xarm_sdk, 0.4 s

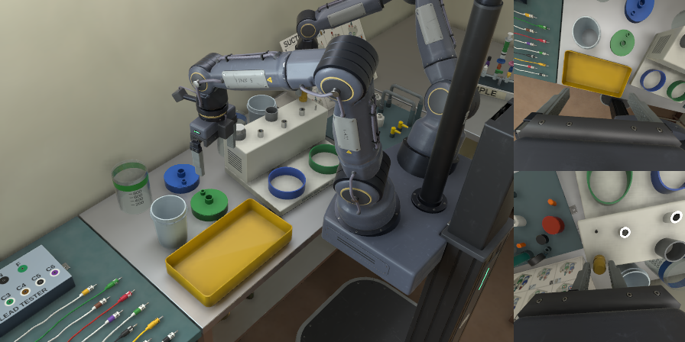R 509 -139 187, 0 0 -100, 19 98 0, 33. L 350 378 317, 0 -1 -100, 17 -99 0, 110. Base. Camera -383 999 1121, 52 -54 -66, -72 -70 0
right.set_servo_cartesian([509.0, -139.0, 187.4, -179.7, -0.1, 169.3])
right.set_gripper_position(254)
left.set_servo_cartesian([350.3, 378.3, 317.1, 179.7, 0.1, 9.9])
left.set_gripper_position(850)
base.move(0.0, 0.0, 0.0)

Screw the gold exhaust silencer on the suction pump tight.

right.set_servo_cartesian([509.0, -138.6, 187.8, -180.2, -0.2, 169.3])
right.set_gripper_position(216)
left.set_servo_cartesian([350.3, 378.5, 317.2, 179.7, 0.1, 9.9])
base.move(-0.1, 0.0, 0.0)
